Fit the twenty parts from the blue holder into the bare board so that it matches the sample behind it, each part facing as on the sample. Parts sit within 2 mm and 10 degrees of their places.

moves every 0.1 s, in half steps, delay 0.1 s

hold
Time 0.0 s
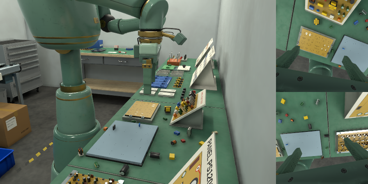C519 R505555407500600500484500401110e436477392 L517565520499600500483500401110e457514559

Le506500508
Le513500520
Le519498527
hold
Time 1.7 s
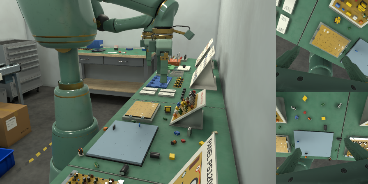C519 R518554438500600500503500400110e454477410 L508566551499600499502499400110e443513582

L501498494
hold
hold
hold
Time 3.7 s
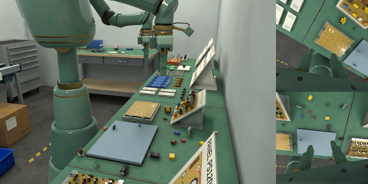C519 R514550438500600500504500400044e450473405 L506561556499600500504500400044e452506606

R390452466500506510500 L478444609
R379450462501506512500 L476442618
R379448461501506514500 L477442620
R379448460501508514500 L477442620
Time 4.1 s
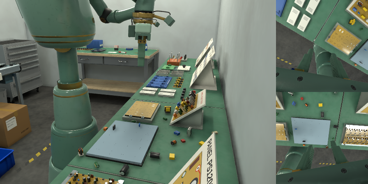C519 R492540430493600500500500400044e435458394 L502549579500600500504500400044e446501627

R379448460501508514500 L477444613
R377448461501506514500 L479450603500500500500e463456575
R384450464501506512500 L484462577e468466552
R397456467500506510500 L490478547
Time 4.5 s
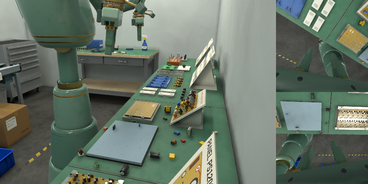C519 R468530422485599501496500400044e419436390 L498538601501600499504499400044e438492643

R423468476502504508500 L496490521
R453480483501502506500 L499498506502500502500
R480490492501502504500
L502500500
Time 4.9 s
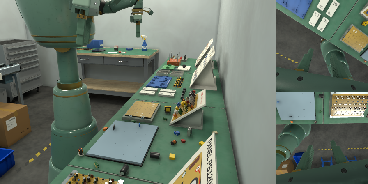C519 R454524418481598501493500400044e411425392 L497536605500600500504500400044e437491644

R498500500
hold
hold
hold
hold
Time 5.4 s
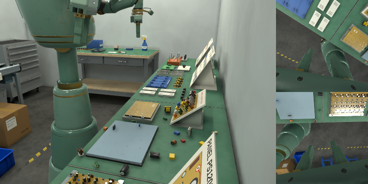C519 R454524418481598502492500400044e412425392 L497536605500600500504500400044e437491644

R500504500e500506500 L500504500e501498506
R500512500e504508501 L500512500e505496513
R500520500e509512502 L500520500e508498517
R500528500e509518502 L500528502e508508517
R500536500e509528502 L500536500e505518515
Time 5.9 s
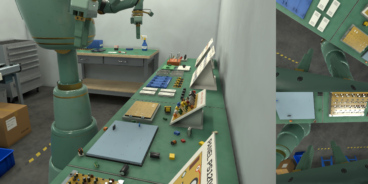C519 R454527418480598502492500400044e413428392 L497540605500600500504500400044e439491647

R500544500e511534502 L498544500e504524511
R500552500500500500500e515538501 L498552500e502528508
R498548498e513538501 L500548500e504530507
R500544500e509538502 L500546500e504532507
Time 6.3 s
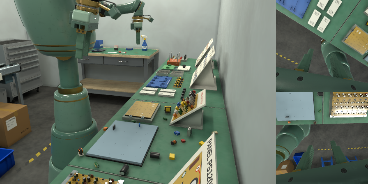C519 R454537418480598502492500400044e415436392 L497550605500600500504500400044e440497649

R500540500e507536503 L500542500e504534507
R500542500e507536503 L500542500e503534505
R498542500e507536503 L500542500e503534505
R498540500e507536503 L500540500e503534505
